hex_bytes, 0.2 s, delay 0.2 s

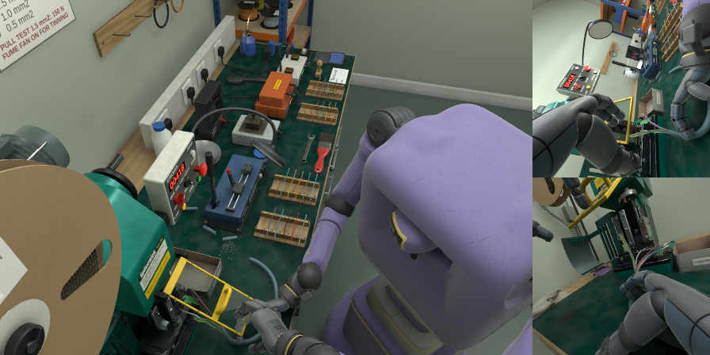R -14 976 382, -17 45 -87, -98 -10 14, 83, tips 17 -11 104, 26 92 106, 7 92 106. L -35 814 339, -63 78 7, 33 35 -88, 57, tips 17 -8 106, 26 -81 107, 7 -81 107. Camera 1000, 0 72 70, 100 0 0

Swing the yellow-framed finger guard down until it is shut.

8008008008008008000008008008008008008008008008007F87519A970E63F9778EF8017B57FD8008447FB80083E807
